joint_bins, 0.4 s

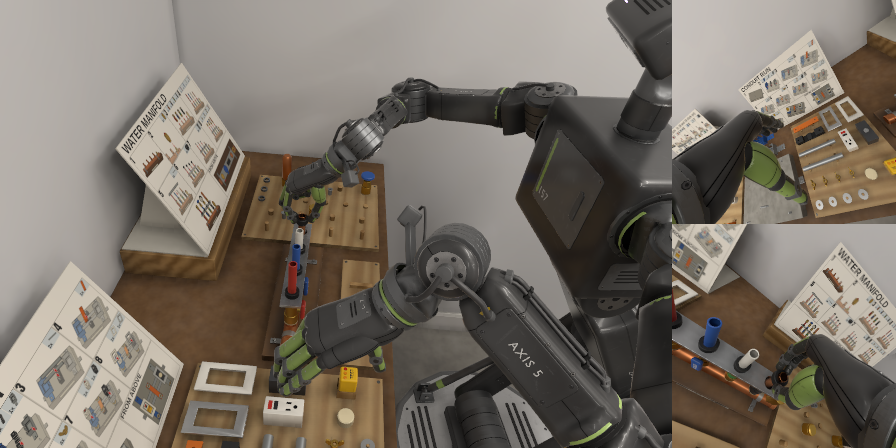R joints 69 42 -72 108 41 -84 69, 538 -169 970, 2 -1 -100, 99 -13 2, 20, tips 14 29 124, 23 64 125, 6 64 125, -10 43 56, -22 42 50. L joints 74 59 -50 107 64 -90 39, 519 299 1113, 0 0 -100, -100 0 0, 96, tips 15 12 123, 21 -106 124, 4 -106 125, -13 -107 122, -28 -104 102. Torso joints 451. Base. Camera 584 650 1635, -11 -76 -64, -99 8 8

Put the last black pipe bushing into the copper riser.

119 128 125 125 119 136 130 15 128 128 128 128 128 128 128 128 128 128 128 128 128 128 128 128 128 128 128 128 128 128 255 128 128 128 128 128 128 128 128 128 128 128 128 128 128 128 128 128 128 128
